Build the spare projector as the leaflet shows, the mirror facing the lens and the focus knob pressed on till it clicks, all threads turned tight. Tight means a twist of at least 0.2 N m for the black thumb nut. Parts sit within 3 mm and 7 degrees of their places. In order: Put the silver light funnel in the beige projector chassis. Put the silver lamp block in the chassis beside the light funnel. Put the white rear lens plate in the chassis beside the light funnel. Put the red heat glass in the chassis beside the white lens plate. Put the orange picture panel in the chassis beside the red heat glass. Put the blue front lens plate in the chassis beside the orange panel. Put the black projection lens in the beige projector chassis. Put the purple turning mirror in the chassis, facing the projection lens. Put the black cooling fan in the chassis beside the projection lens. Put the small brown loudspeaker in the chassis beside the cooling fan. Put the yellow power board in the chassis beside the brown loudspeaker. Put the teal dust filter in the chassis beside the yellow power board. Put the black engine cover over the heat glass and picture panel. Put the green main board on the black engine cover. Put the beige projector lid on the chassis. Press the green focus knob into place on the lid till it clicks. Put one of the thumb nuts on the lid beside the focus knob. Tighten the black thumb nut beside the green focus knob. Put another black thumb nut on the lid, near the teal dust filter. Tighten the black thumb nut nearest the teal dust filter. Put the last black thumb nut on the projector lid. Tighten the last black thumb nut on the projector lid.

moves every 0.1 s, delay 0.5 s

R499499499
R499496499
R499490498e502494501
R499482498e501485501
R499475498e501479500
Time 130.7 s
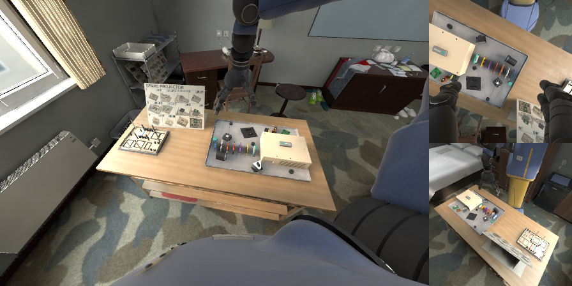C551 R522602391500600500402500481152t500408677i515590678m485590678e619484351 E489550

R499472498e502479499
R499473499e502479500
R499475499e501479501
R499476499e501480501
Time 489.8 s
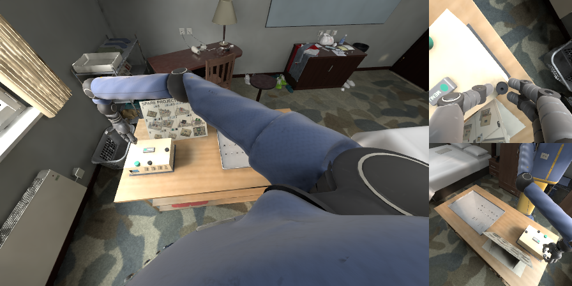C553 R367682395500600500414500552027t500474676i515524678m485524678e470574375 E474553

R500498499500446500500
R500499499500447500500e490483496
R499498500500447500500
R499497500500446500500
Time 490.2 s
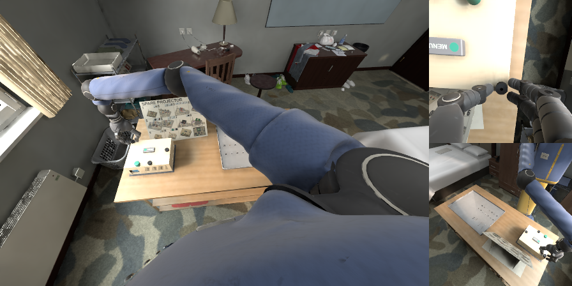C553 R367682396500600500404500471027t500474676i515524678m485524678e469567375 E474553

R499498499500445500500
R498499498500444500500
R498499498500443500500
R499498498500443500500e488480491
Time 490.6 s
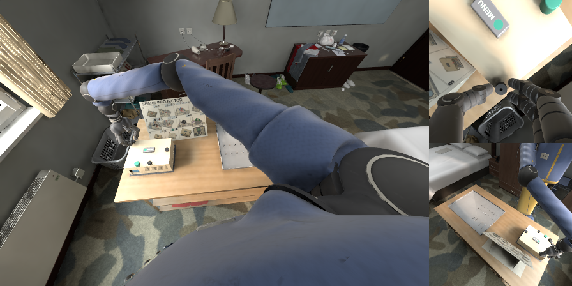C553 R367682396500600500444500417027t500474676i515524678m485524678e468562375 E474553

R500498498500442500500
R500498497500441500500
R500498498500441500500
R500498498500440500500
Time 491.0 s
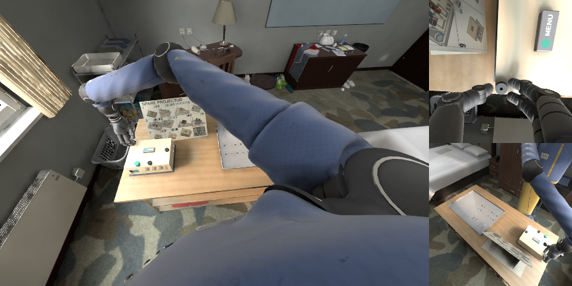C553 R366682396500600500530500405027t500474676i515524678m485524678e464552373 E474553

R500499498500439500500
R500498498500438500500e484479483
R500498497499442500500
R501498498500447500500
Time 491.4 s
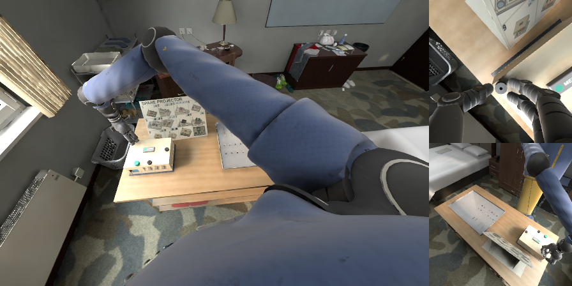C553 R366681396500600500591500459027t500474676i515524678m485524678e460541369 E474553

R502500498500451500500e493495492
R501498499500451501500e499500499
R502499499499452500500e501506502
R502501499499458500500e499508501
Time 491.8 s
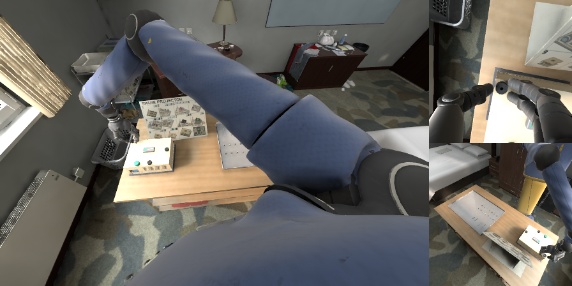C553 R366682395501600500594499534027t500474676i515524678m485524678e456533364 E474553

R501502498500466500500e498508500
R500502499500479500500
hold
hold
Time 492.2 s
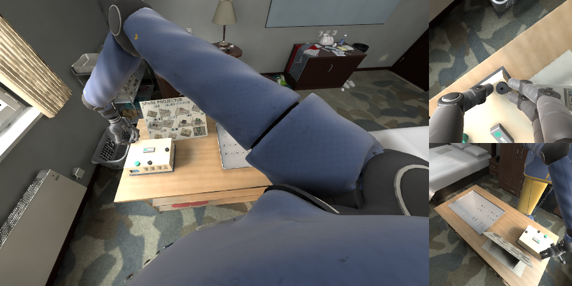C553 R366682395500600500546499589027t500474676i515524678m485524678e453528361 E474553

hold
R501498499500500500500t500501500i500497500m500498500
Rt500510500i500495500m500495500e501509503
R500499498
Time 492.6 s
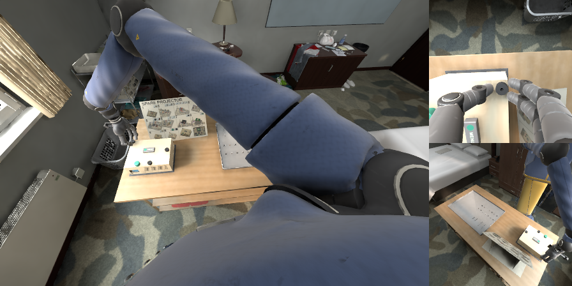C553 R366683395500600500497500600027t500474676i515524678m485524678e452529361 E474553

Rt500504500i500495500m500495500
Rt500498500i500495500m500495500
Ri500498500m500499500
Rt500509497i500496498m500495498
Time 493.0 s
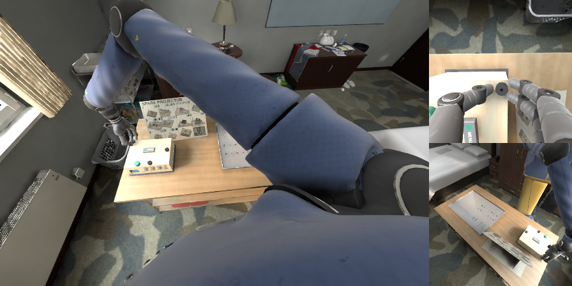C553 R366683395500600500497500600024t500476676i515522678m485523678e453529361 E474553

Rt500518493i500489495m500489495
R500498499500501500500t500526489i500482492m500482492
R500498499501518500500t500523490
R499498500501540500500
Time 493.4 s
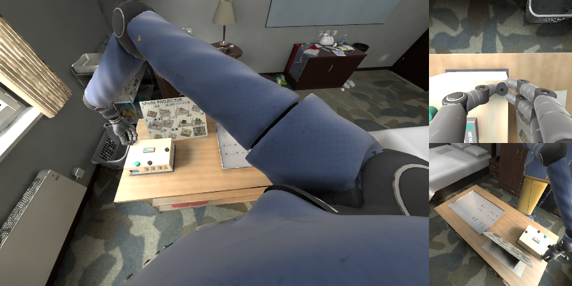C553 R366683395500600500497500600017t500479677i515519678m485519678e453530362 E474553

R499497500500554500500
R499498501500558500500
R500497500501558500500
R500497500501557500500
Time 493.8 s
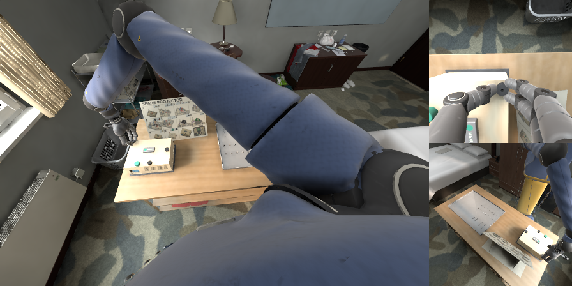C553 R366683395501600500506500600011t500484676i515517677m485518677e454531362 E474553

R501498500500557500500
R501497500500557500500
R501497499500557500500
R502498499501557500500
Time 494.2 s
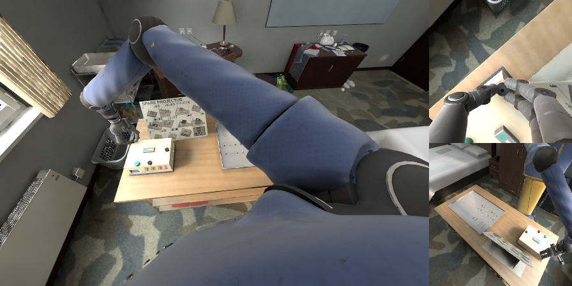C553 R366683395501600500569500573011t500484676i515517677m485518677e457538366 E474553

R502497499500557500500
R502497498500557499500
R502498498500556499500
R501497497500555500500
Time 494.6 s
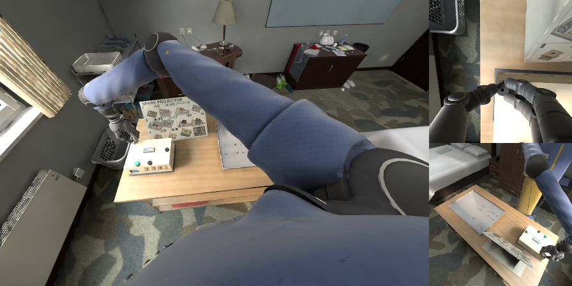C553 R366683395500600500600500499011t500483676i515517677m485517677e462547371 E474553

R502497497500554500500
R501497497500554500500
R501497497500554499500
R501497496500554500500
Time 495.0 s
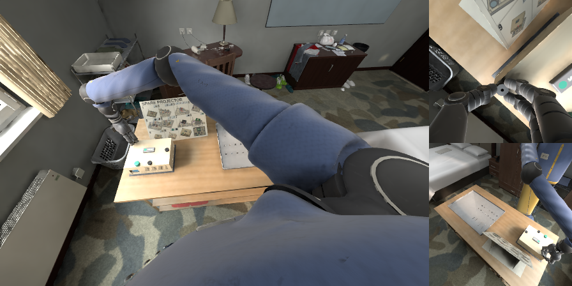C553 R366683396500600500560500420011t500483676i515517677m485517677e466559373 E474553

R500497496500553500500t500522489m500485494
R500497496500552500500
R500497496500552500500e495513495
R499497496500552500500e496511495
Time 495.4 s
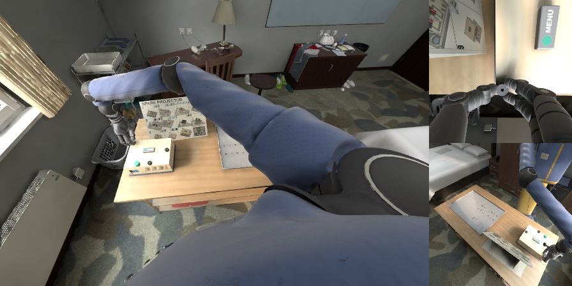C553 R366683396500600500495500400011t500483676i515517677m485517677e468565375 E474553

R499497496500552500500
R499497496500552500500
R498497497500551500500
R498497497501550500500e493508494
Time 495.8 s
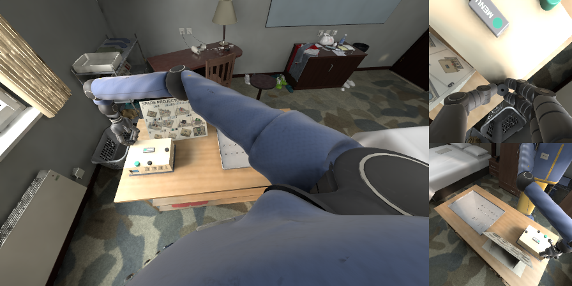C553 R367683396500600500421500439011t500483676i515517677m485517677e470574375 E474553

R498497497501550500500e493503495
R498497497500550500500e495499496
R498497498500550500500e495499496
R498497498501542500500
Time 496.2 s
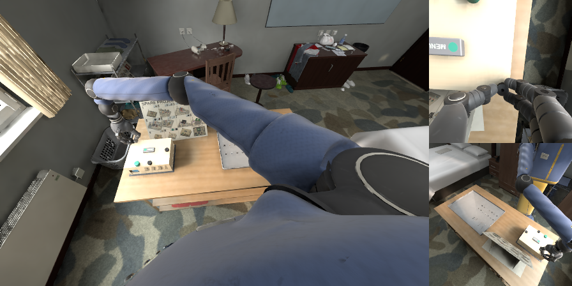C553 R367683395500600500400500509011t500483676i515517677m485517677e471579374 E474553

R499497499501524500500e496499497
R499497499
hold
hold
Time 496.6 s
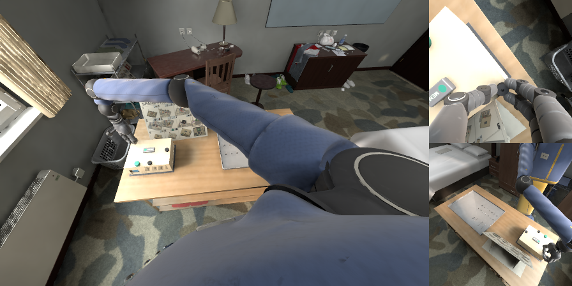C553 R367684395501600500425501566011t500483676i515517677m485517677e470580374 E474553

Rt500514494i500490496m500491497
Rt500502499i500498499m500498499
Rt500499500i500501500m500501500
Rt500498500i500503500m500503500
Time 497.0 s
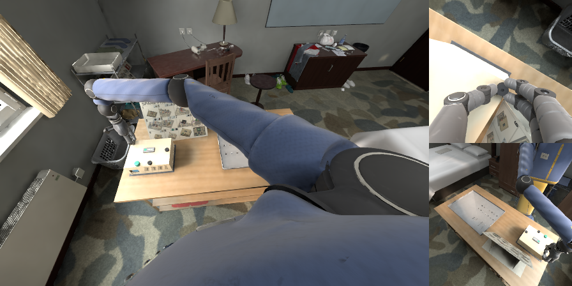C553 R367683395501600500448500585013t500482676i515517677m485518677e470580373 E474553

Rt500497500i500504500m500504500
Rt500495500i500505500m500505500
Rt500494499m500505500
Rt500496500i500503501m500503501
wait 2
R500498499500495500500i500501500
R500496499500485500500e496491499
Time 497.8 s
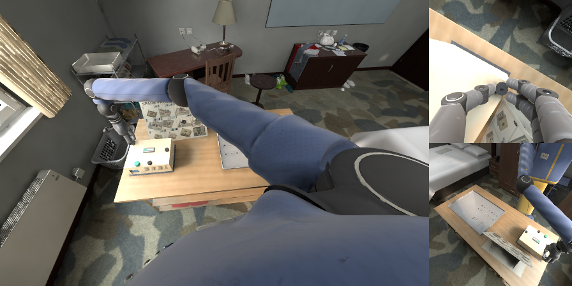C553 R366683395501600500448500585022t500477676i515522677m485522677e470579374 E474553

R501494499500472500500e497487501
R501495499500460500500e497488500
R501498499499452500500e496489499
R500498500500448500500
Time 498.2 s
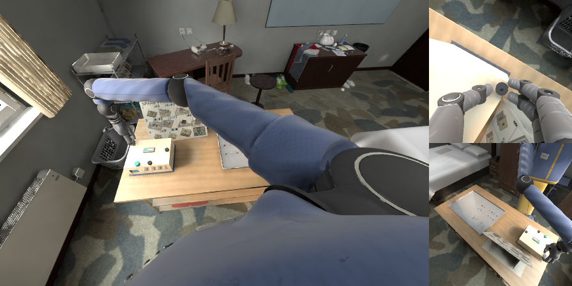C553 R366683395501600500447500585027t500474676i515524678m485524678e470579374 E474553

R500498500500448500500
R500499499500448500500
R500499500500448500500
R500499500500447500500e493485497
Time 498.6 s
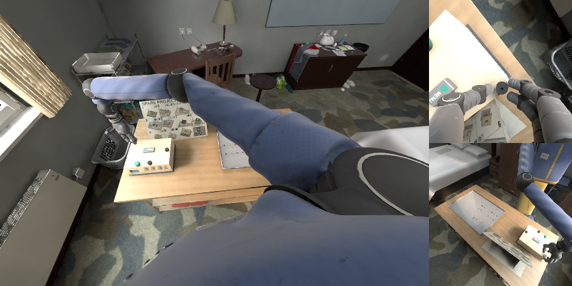C553 R367682395500600500411500545028t500474676i515525678m485524678e470574375 E474553

R499498500500447500500
R499497499500446500500
R500499499500446500500
R499498500500445500500e490482494
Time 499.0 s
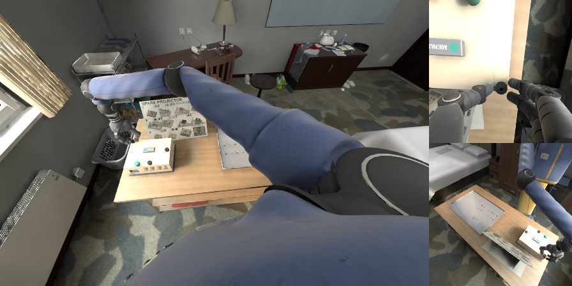C553 R367682396500600500404500472028t500474676i515525678m485524678e469568375 E474553

R499499499500445499500
R498497499500445500500
R499499498500445500500
R500498499500444500500
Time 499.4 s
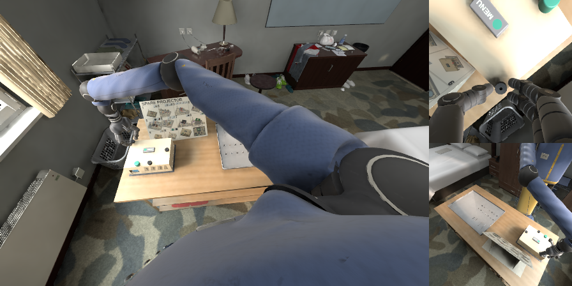C553 R366682396500600500452500413028t500474676i515525678m485524678e468561375 E474553

R499499497500443500500e487479490
R499498498500441500500
R500498497500440500500
R500498498500440500500
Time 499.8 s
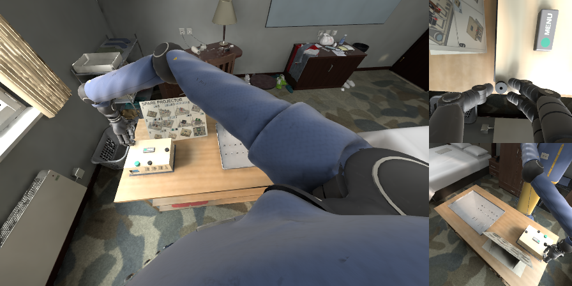C553 R366682396500600500529500404028t500474676i515525678m485524678e464553373 E474553

R500499497499440500500
R500498499499441500500
R500498498500441500500
R501498498500440501500
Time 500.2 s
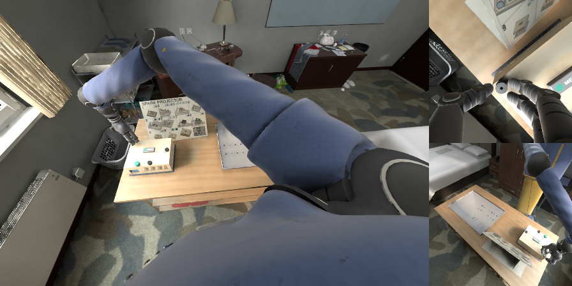C553 R366682396501600500591500458028t500474676i515525678m485524678e460542369 E474553

R501498498500443501500e490487488
R502499498500447500500e494498494
R501500498500453500500e498505499
R501502499499461500500e499509501
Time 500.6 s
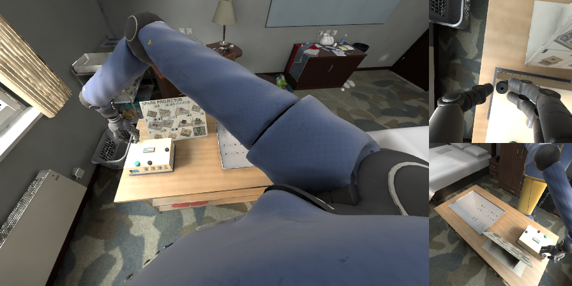C553 R366682395501600500591499541028t500474676i515525678m485524678e455533364 E474553

R501502500499472500500e499509501
R501501499500486500500
hold
hold
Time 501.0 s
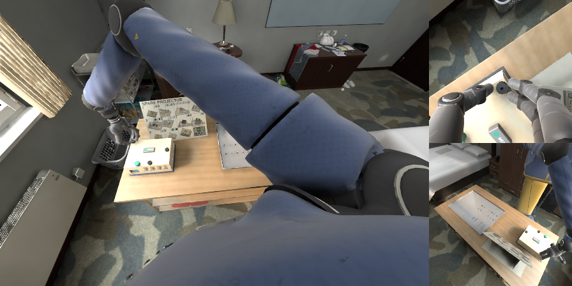C553 R366682395500600500536499593028t500474676i515525678m485524678e453528361 E474553

hold
R500499499500500500500t500506500i500495500m500494500
Rt500510500e500510502
R500499498t500505500i500495500
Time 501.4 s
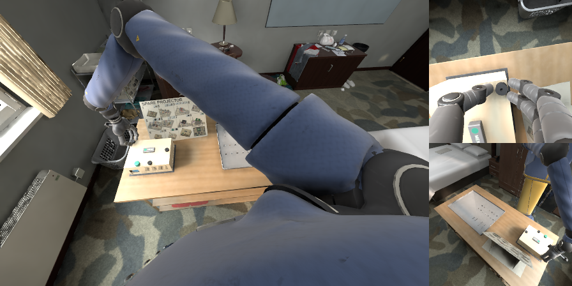C553 R366683395500600500511500599028t500474676i515525678m485524678e453529361 E474553

Rt500505500i500495500m500498500
Rt500499500i500495500
Rt500503499i500498499m500497499
Rt500512495i500492496m500489496
Rt500520491i500486494m500483494
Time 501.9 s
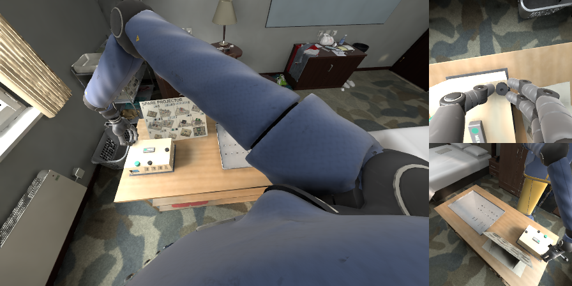C553 R366683395500600500511500599018t500480677i515521678m485520679e453530362 E474553

R500498499500508500500t500520491i500485494m500483494e503512505
R500498499500527500500t500520491m500484494
R500498500500545500500i500485494
R500498500501555500500t500522490i500483494m500482493
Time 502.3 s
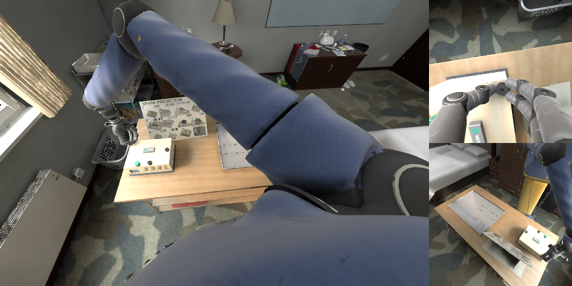C553 R366683395500600500511500599015t500481676i515519678m485519678e453530362 E474553

R500498500501558500500
R501498500500558500500
R501498499500558500500i500484493m500483493
R501498499500558500500t500521490m500484493
